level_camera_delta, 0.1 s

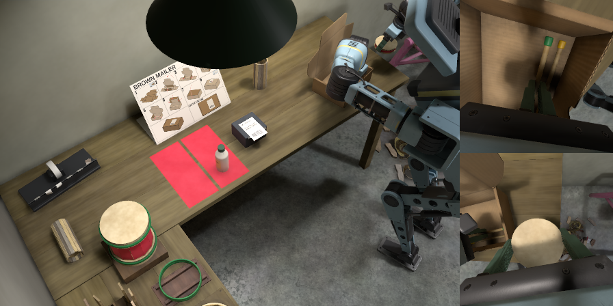R 604 1377 1569, -23 95 21, 66 0 75, 84. L 457 1497 1454, 0 100 0, 75 0 -66, 8. Base. Camera 1531, -2 81 59, 100 3 0

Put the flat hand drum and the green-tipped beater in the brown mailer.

R500500500500500500497 L500514500500500500499 B500500500
